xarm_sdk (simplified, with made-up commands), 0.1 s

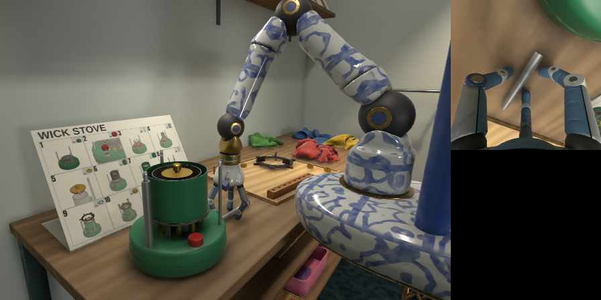R 403 132 15, 0 2 -100, 100 2 0, 50, tips 0 -32 147, 28 17 146, -29 17 146. Base. Camera -51 717 394, 60 -76 -25, -78 -63 1
arm.set_servo_cartesian([403.3, 131.7, 14.9, 179.9, -0.9, 91.0])
arm.set_gripper_position(297)
arm.move_thumb(0.0, -32.3, 147.0)
arm.move_index(28.5, 16.7, 146.5)
arm.move_middle(-28.6, 16.8, 145.9)
base.move(0.0, 0.0, 0.0)

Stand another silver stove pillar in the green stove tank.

arm.set_servo_cartesian([403.4, 131.9, 14.5, 179.8, -0.9, 91.0])
arm.set_gripper_position(254)
arm.move_thumb(0.0, -27.9, 148.5)
arm.move_index(25.5, 14.7, 147.4)
arm.move_middle(-25.4, 14.7, 147.0)
base.move(0.1, 0.0, 0.0)
